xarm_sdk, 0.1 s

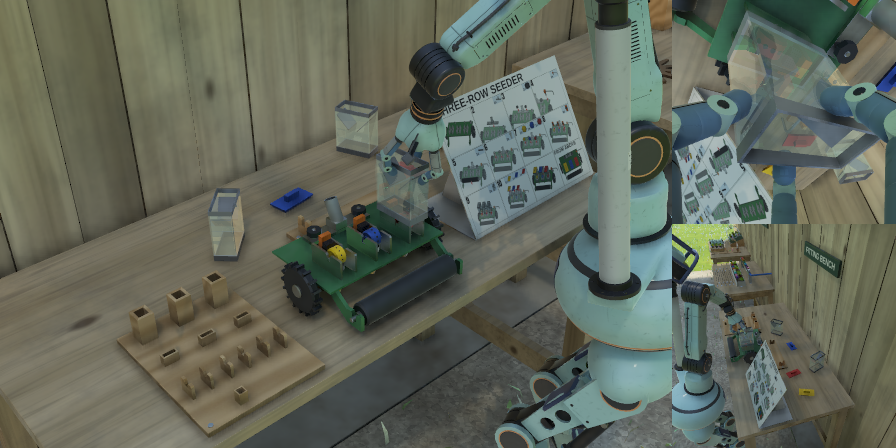R 316 206 226, 30 -18 -94, 91 -23 33, 51, tips 0 -32 145, 31 17 146, -29 17 146. Base. Camera -419 1472 1054, 49 -68 -55, -82 -57 -4
arm.set_servo_cartesian([316.0, 206.4, 226.1, 160.4, 5.8, 74.0])
arm.set_gripper_position(306)
arm.move_thumb(0.0, -31.6, 145.3)
arm.move_index(30.5, 17.5, 146.2)
arm.move_middle(-29.3, 17.2, 145.6)
base.move(0.0, 0.0, 0.0)

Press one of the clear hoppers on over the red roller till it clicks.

arm.set_servo_cartesian([315.1, 206.5, 216.1, 159.9, 5.7, 73.4])
arm.set_gripper_position(220)
arm.move_thumb(0.0, -3.9, 133.3)
arm.move_index(-9.7, -1.7, 121.2)
arm.move_middle(9.5, -0.3, 123.6)
base.move(-0.1, 0.2, 0.0)
